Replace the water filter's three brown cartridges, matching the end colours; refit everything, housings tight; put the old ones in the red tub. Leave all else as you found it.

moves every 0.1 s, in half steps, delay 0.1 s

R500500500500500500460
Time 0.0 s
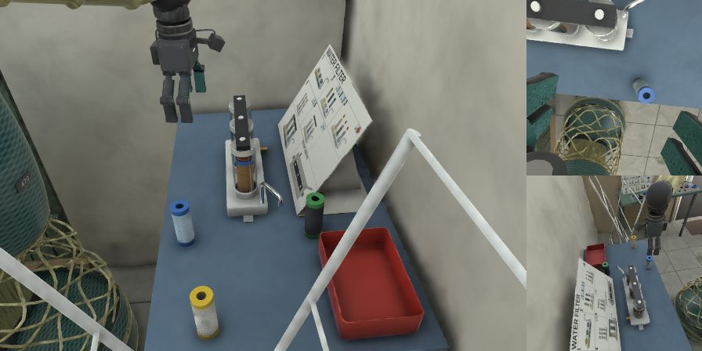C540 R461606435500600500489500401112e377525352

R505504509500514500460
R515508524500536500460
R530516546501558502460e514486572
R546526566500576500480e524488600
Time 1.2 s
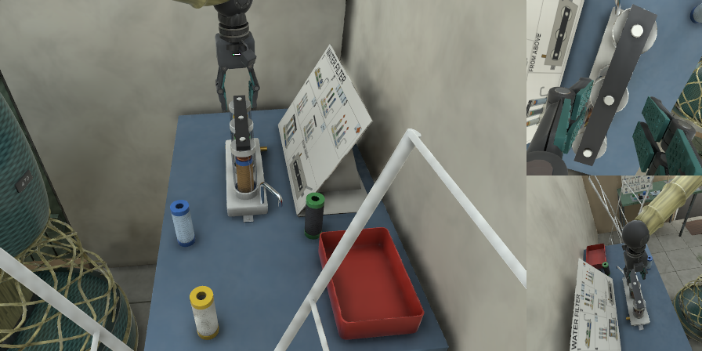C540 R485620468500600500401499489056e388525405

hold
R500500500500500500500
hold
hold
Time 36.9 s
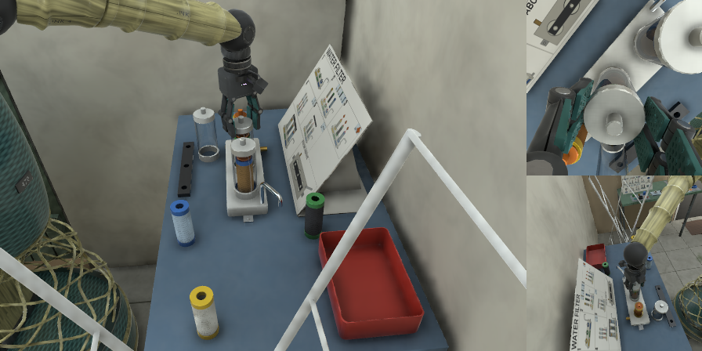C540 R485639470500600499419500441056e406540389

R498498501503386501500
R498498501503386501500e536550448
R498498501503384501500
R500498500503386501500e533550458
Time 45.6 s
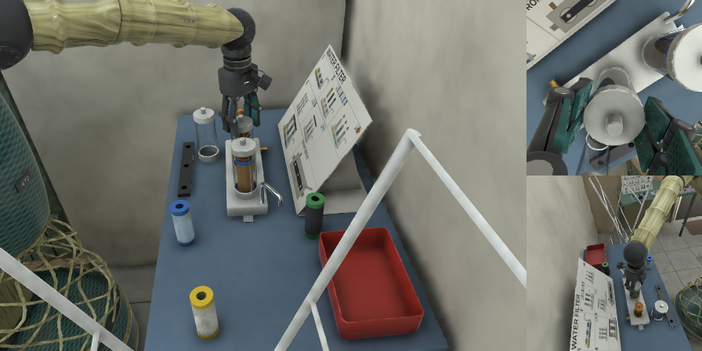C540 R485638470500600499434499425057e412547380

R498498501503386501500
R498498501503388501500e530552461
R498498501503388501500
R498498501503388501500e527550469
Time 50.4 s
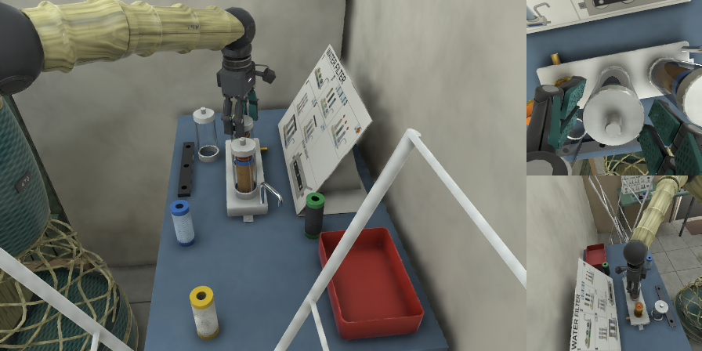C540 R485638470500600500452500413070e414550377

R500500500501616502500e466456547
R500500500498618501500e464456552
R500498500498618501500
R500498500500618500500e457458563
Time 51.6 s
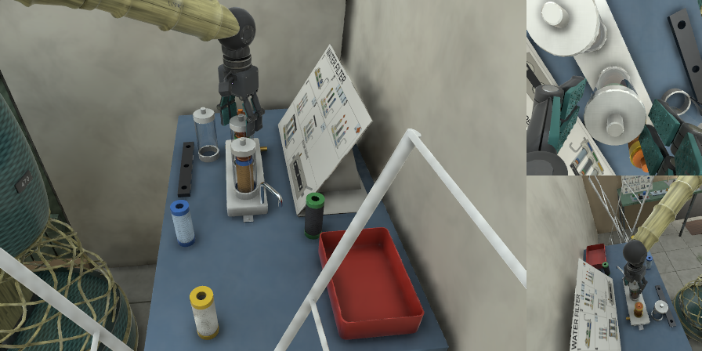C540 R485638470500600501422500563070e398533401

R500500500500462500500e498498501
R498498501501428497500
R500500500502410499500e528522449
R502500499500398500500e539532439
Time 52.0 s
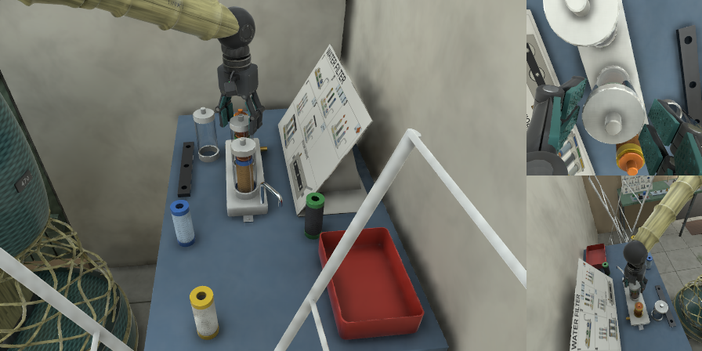C540 R485638470500600500408500538064e399533400

R498500501500388500500
R498500501501386502500e542544435
R498500501503386501500
R498500501503386501500e539548445
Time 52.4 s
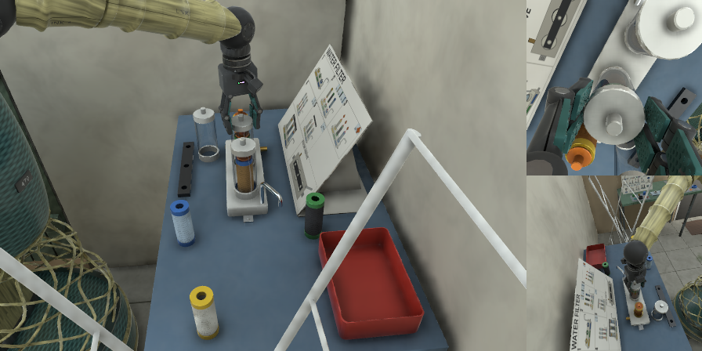C540 R485637470500600499409500459057e407540387

R498500501500386500500e539550449
R498500501502386499500
R498500501503386501500e533550458
R498500501503386501500e533552462
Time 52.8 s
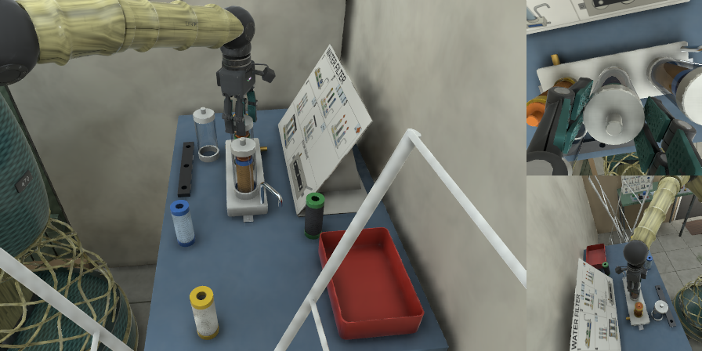C540 R485637470500600499471500404057e414550377

R498500501502386499500e532552465
R498500501502388499500
R498498501502390499500e526548473
R498500501501392502500
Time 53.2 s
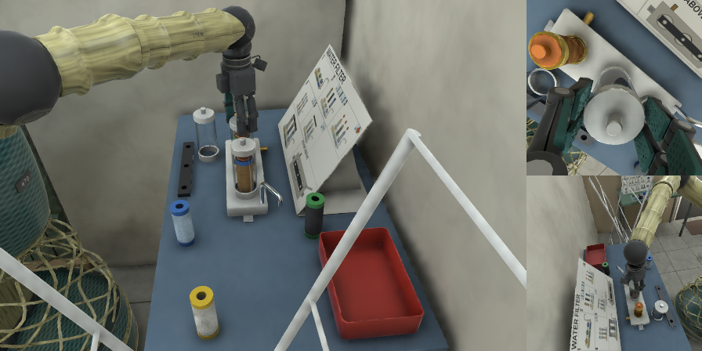C540 R485637470500600500553499415057e420560370

R498498501501392502500e522546479
R498500501502392499500
R500498500502390499500e521544482
R500500500500390500500
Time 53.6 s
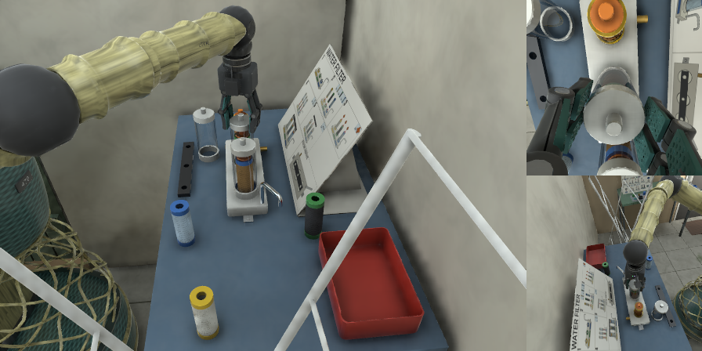C540 R485637470500600500598500481057e425569366

R500500500500392500500e517540487
R500500500500394500500
R500498500500394500500e515540490
R500498500502396499500
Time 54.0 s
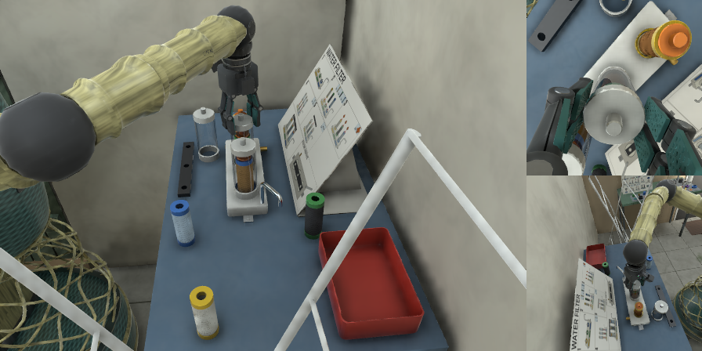C540 R485637470500600500581500558057e429578363

R500496500502396499500e512532491
R500494500502396499500
R500492500502396499500e509526495
R500492500502396499500e511532496
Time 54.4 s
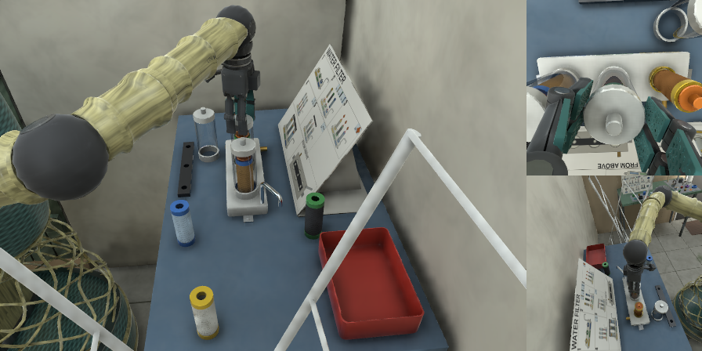C540 R485637470500600500516500599057e431585362

R500490500502396499500e509528497
R500488500502398499500e508522497
R500486500502404499500e506518498
R500484500502408499500e508526499
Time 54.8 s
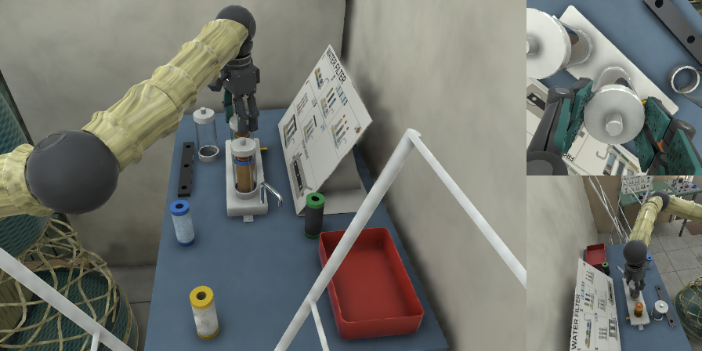C540 R485637470500600499442500582057e434591362

R500484500502436499500e510534498
R500484500502474499500
R500486500502494499500
hold
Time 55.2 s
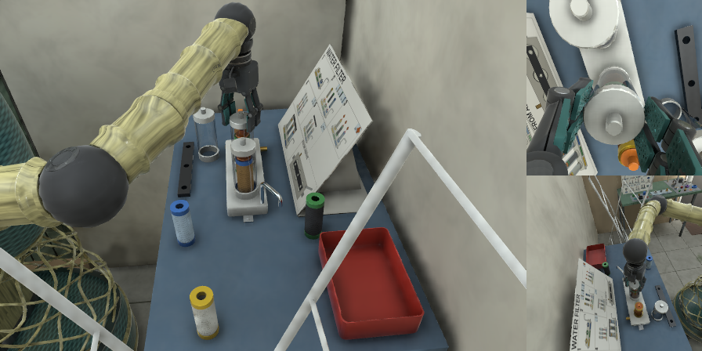C540 R485635470500600500412500547057e435596361

R499502503500502500500
R498494501500520500500
R498482501500548500500e494480502
R498468501500574500500e491468503
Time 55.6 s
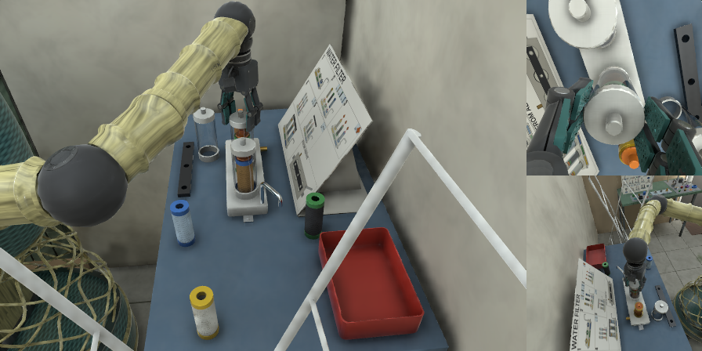C540 R485635470500600500414500552057e435595361

R500458500501594502500e487458505
R500444500500602500500e485450510
R498434501500604500500e481442511
R498428501500606500500e480440514
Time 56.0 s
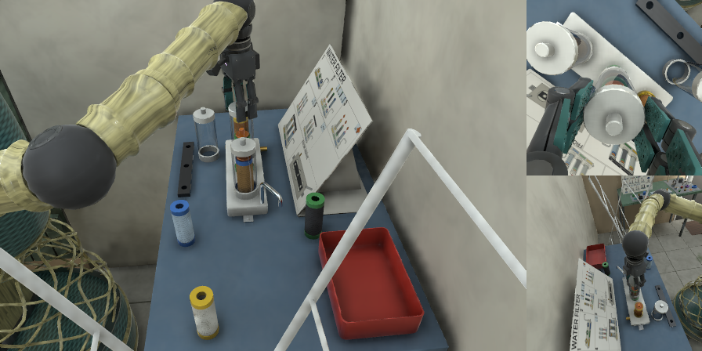C540 R485626470500600500464500593057e432587363

R500426500500610500500e476436515
R500428500500612500500e473434519
R499432503501610502500e471436519
R491446503501608502500e471442515
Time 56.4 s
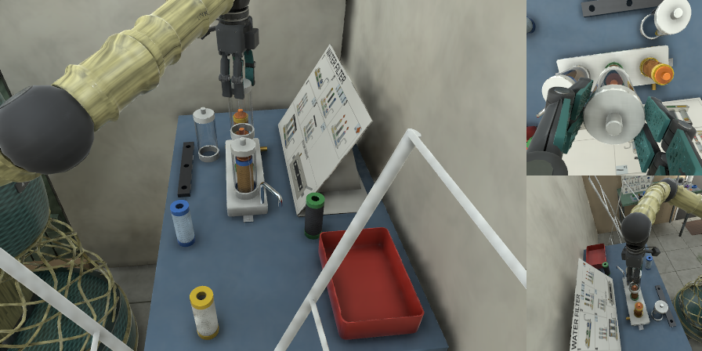C540 R485611470500600500544500590057e427573366

R480466503500604500500e472448504
R468482501500602500500e471452496
R456500501500598500500e469456490
R448514504499596503500e466456489
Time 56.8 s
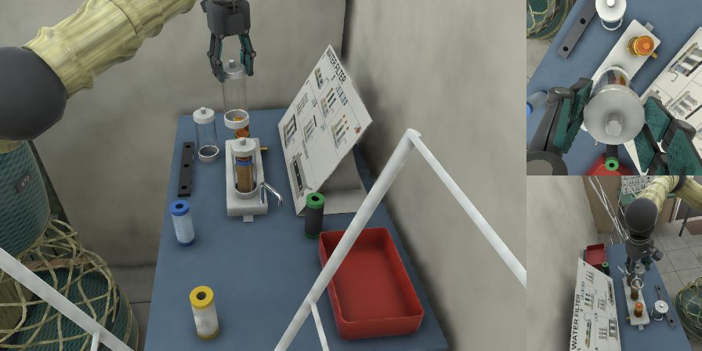C540 R481603470500600500595500532057e421562367

R445524508501596502500e467458491
R447530507500598500500e467458491
R453542505501598502500e467460497
R461550504501600502500e467460504
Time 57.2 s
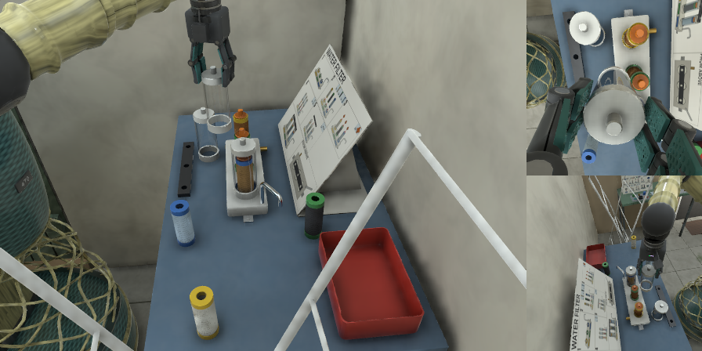C540 R470608472501600500592499460057e413552365

R467556504501602502500e470462511
R475560503500604500500e470462517
R479564501500606500500e471462526
R484570502501608502500e473462536
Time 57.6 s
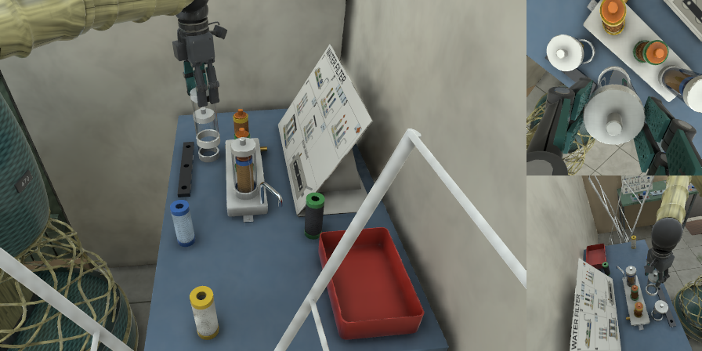C540 R463620472501600500539500408057e407544367

R490570502501610502500e472462545
R494568500500612500500e471464553
R496562500500604500500e473468555
R496552500500584500500e479476553
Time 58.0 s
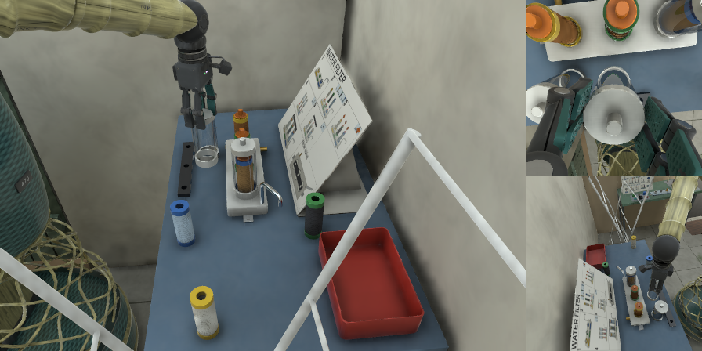C540 R460636472500600500458500409057e401536376

R500540500500558500500e487486541
R500528500500528500500e498496522
R500518500e503502509
R500510500e505504502
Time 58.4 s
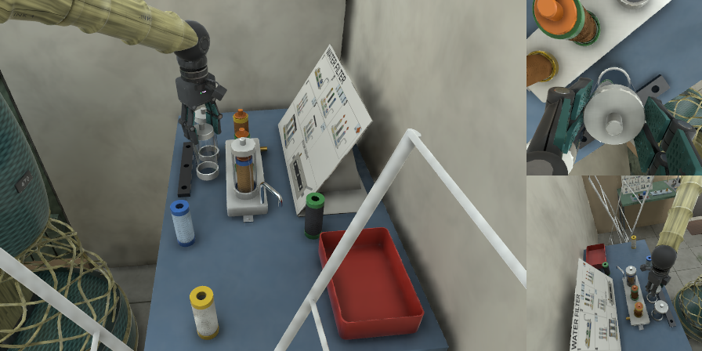C540 R460645472500600500422500437057e398532385

R500506500
hold
hold
R500500500500502500519
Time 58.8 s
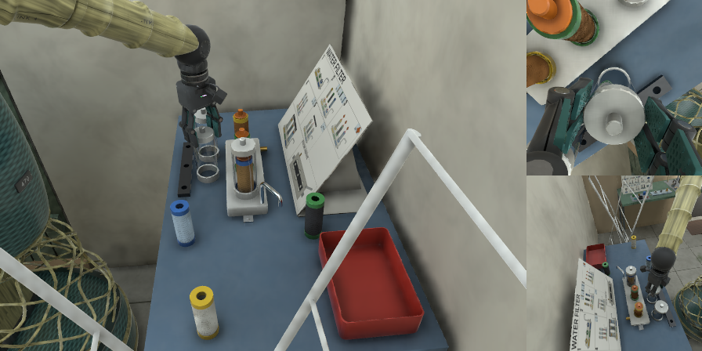C540 R460647472500600500422500437057e398533385

hold
hold
hold
R498498501500502500500
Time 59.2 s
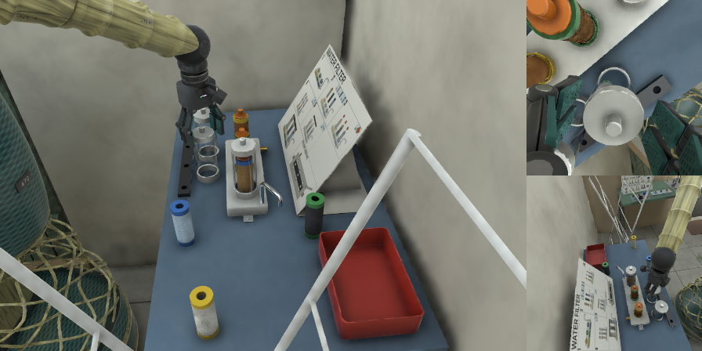C540 R460647472500600500422500438076e398533385

R498484501500520500500
R500464500500542500500e468474518
R502436499498566501500e451460524
R508418493498582501500e437452532
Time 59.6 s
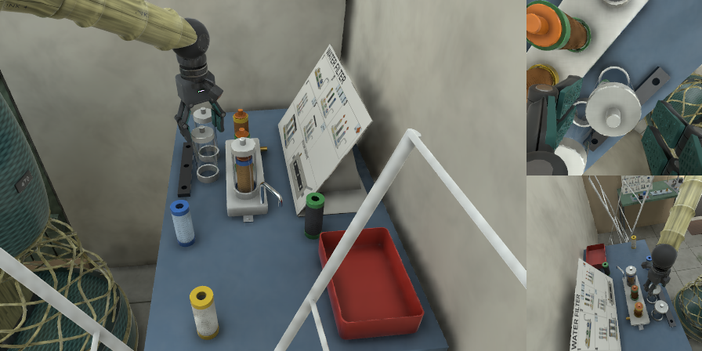C540 R460642472500600500410500456076e395530387

R528424472500588500500e441458530
R550444452500590500500e460474523
R567474434501590502500e481488524
R575494427500590500500e495498527
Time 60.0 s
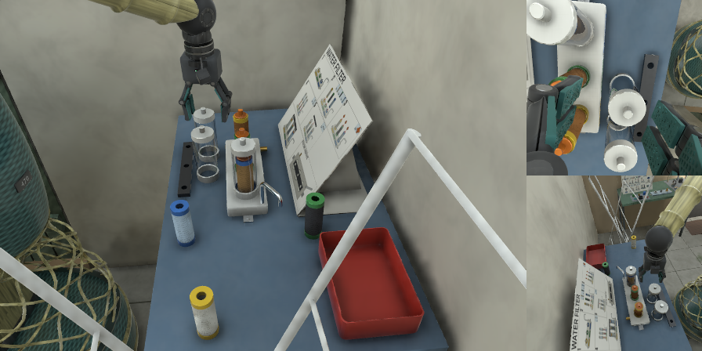C540 R467627465500600500402500522076e383522393

R575504427498590501500e505504532
R570508431498588501500e500504562
R559508446498576501500e496504570
R539504466497558499500e497504555
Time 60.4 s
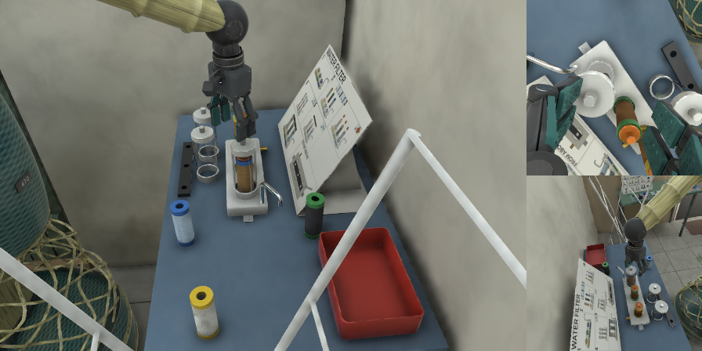C540 R483628449499600501437499578076e383522401

R518502480499534498500e497502531
R505502492
hold
R501500502497498499500
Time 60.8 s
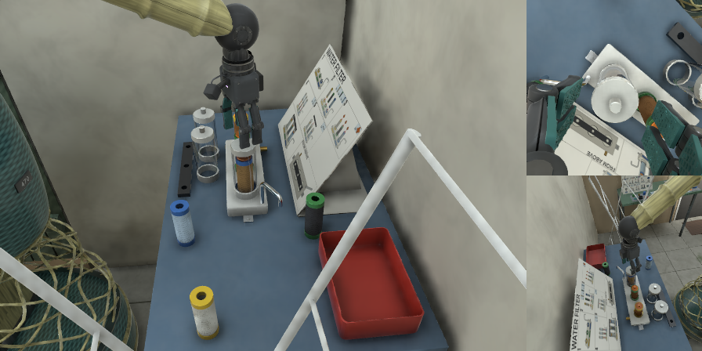C540 R487628446500600501455499589076e383523408

hold
R500502500
R498518501
R497536503
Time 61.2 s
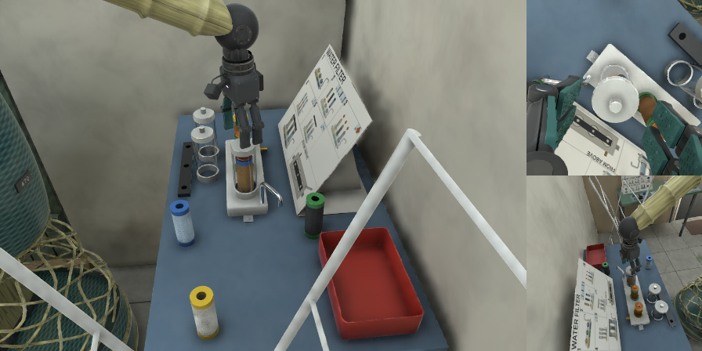C540 R487629446500600500454500589076e383523409

R499548503
R498548501500500500467
R500530500
R500508500
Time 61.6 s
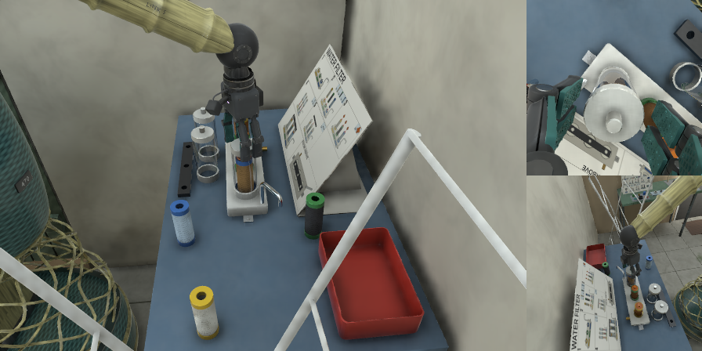C540 R487639446500600500454500589071e386525411

hold
R498498501500496500500
R498498501500456500500e511502462
R498498501500410500500
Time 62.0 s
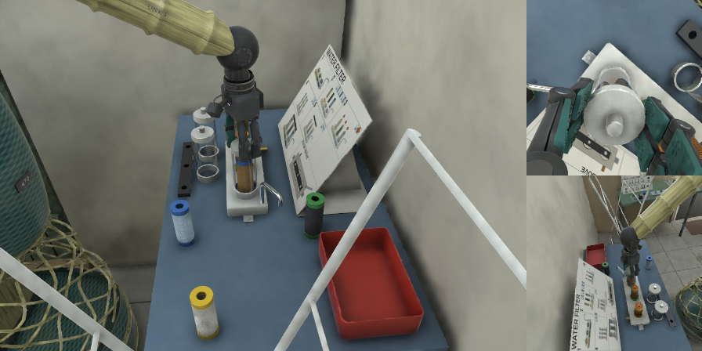C540 R487639446500600500450500587056e386525411

R498498501502388499500e531512410
R498498501502384499500
R498496501502384499500e535526406
R498496501503384501500
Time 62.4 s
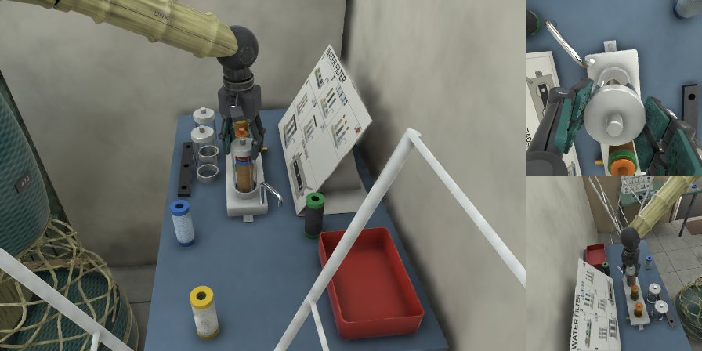C540 R487639446500600499403500523056e392527395

R498496501503384501500e536536414
R498496501503386501500
R498496501503386501500e535544423
R498496501503384501500
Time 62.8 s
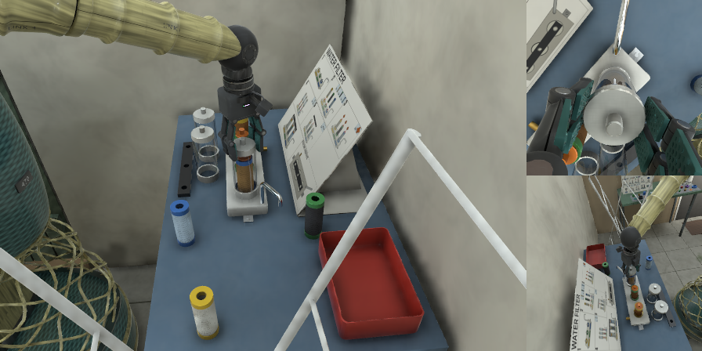C540 R487639446501600499420500441055e399534378

R498496501503384501500e535550434
R498496501502386499500
R498496501502386499500e533550445
R498496501503386501500
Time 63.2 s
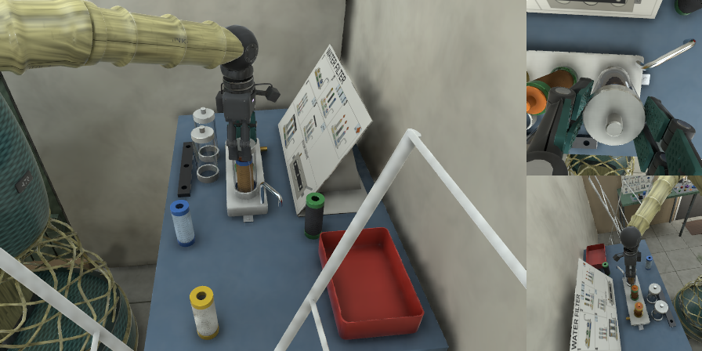C540 R487639446501600499493499400055e406544365

R500496500503386501500e528552455
R498494501502388499500e527552458
R498494501502390499500
R500494500503392501500e522546468
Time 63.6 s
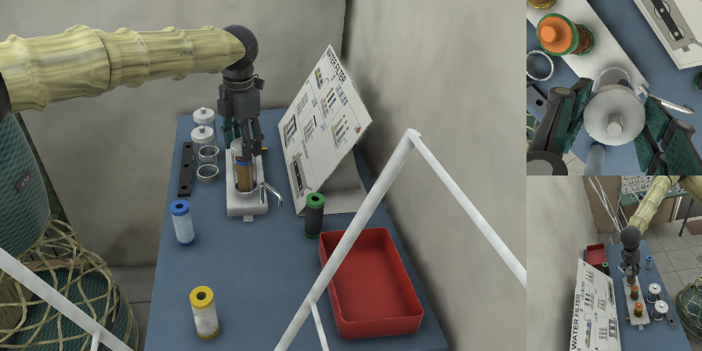C540 R487639446501600499571499429056e412555355

R500494500501392502500e523550470
R500494500501390502500
R498494501503390501500e517542477
R498494501503392501500e518544479
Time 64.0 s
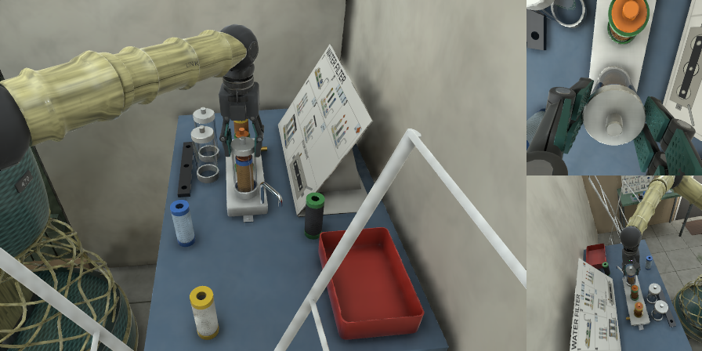C540 R487639446500600499600500504055e417564349

R500494500500392500500
R500494500500394500500e516538486
R500494500500394500500
R500494500500396500500e513536489
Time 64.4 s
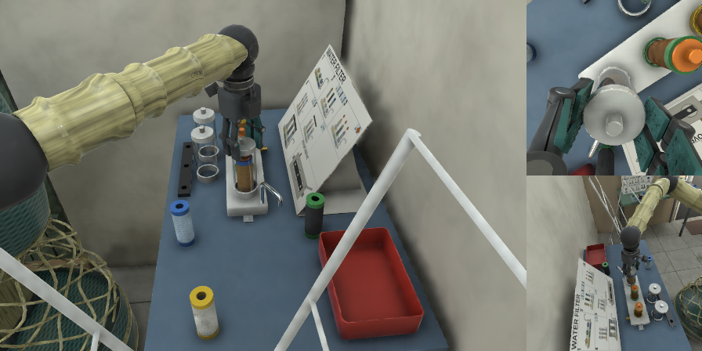C540 R487639446500600500567500575055e420573346

R500494500500396500500
R500494500500396500500e512534491
R500494500500396500500
R500494500502396499500e510530492
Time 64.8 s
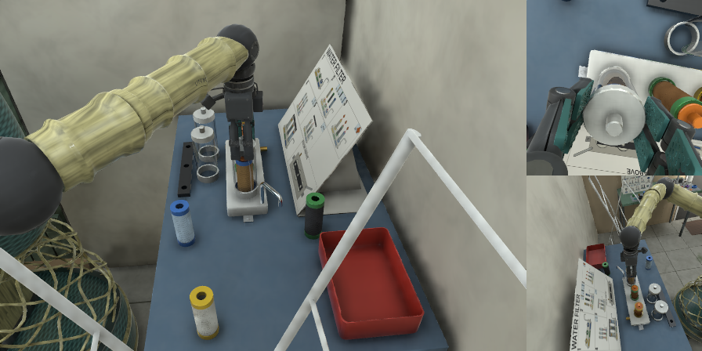C540 R487639446500600500494500600055e423581344

R500494500502396499500e510530492
R500494500502426499500
R500494500502468499500
hold
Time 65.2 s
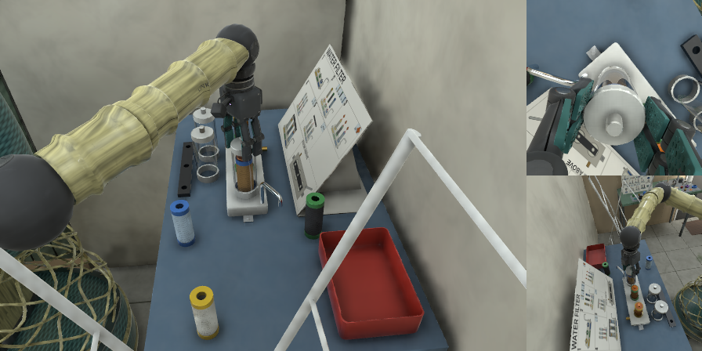C540 R487639446500600500437500578055e425586343

hold
R500500500500500500500
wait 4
R500500500500500500500
hold
hold
hold
R500498500500504500514
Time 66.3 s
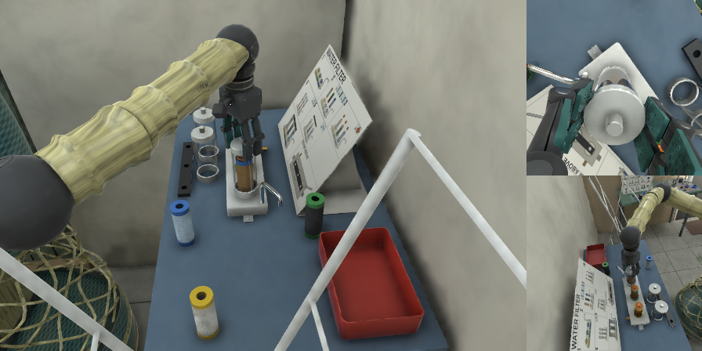C540 R487639446500600500435500576055e425586342

R500494500500512500500
R498496501500548500500e494486502
R498500501501586502500
R498500501501602502500e489470504
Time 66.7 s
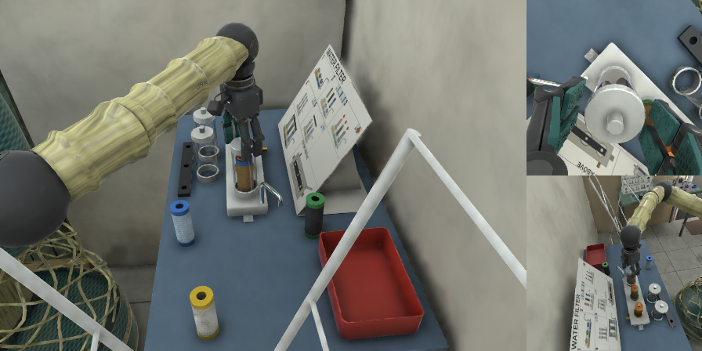C540 R487638446500600500456500590070e425585343

R498498501500604500500e489470506
R501500502500604500500
R501500502500604500500e488466509
R498500501500604500500
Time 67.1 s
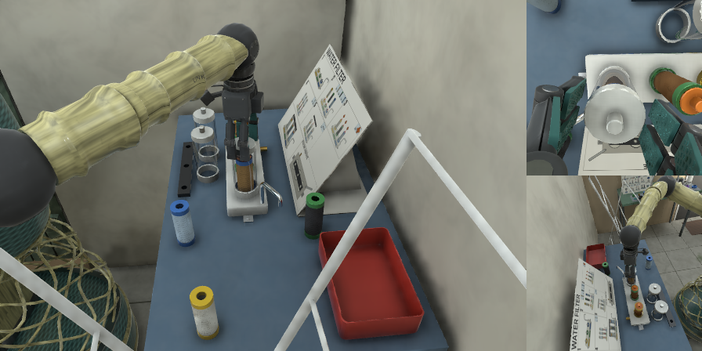C540 R487638446500600500533500595070e422578344

R498500501501604502500e487468511
R500498500501604502500
R500500500498606501500e485464516
R500498500498608501500
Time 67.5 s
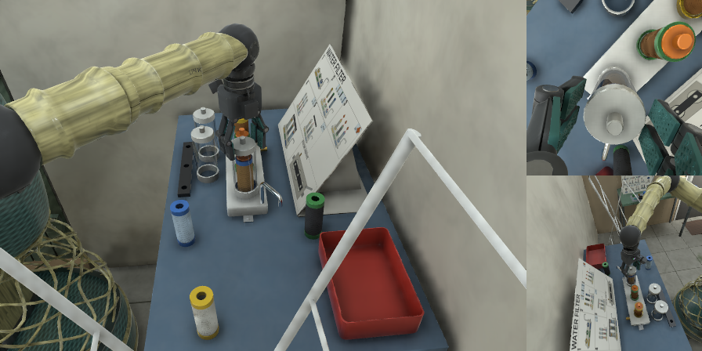C540 R487638446500600500590500543070e419570346

R498500501500610500500e483460517
R500498500500610500500
R501498502500608500500e481458524
R499498503500608500500
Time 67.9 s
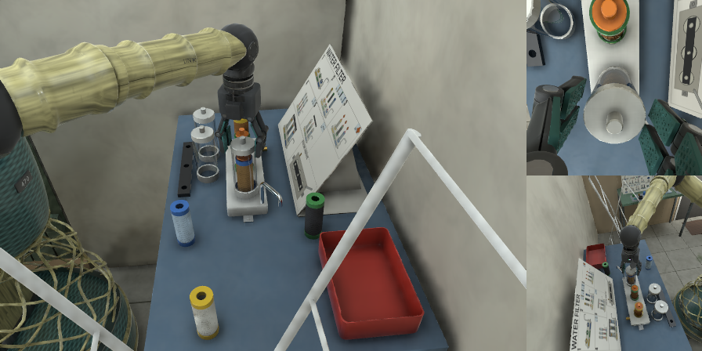C540 R487638446500600500593500463070e415561351

R498500501501612502500e478458527
R500498500501614502500
R500500500500614500500e475454537
R499498503498614501500
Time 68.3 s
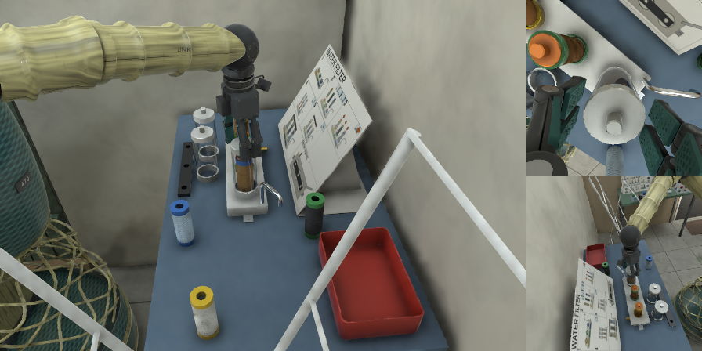C540 R487638446500600500534500406070e410552357

R498500501498614501500e472454546
R500498500500614500500
R500500500500614500500e468456552
R500498500500614500500
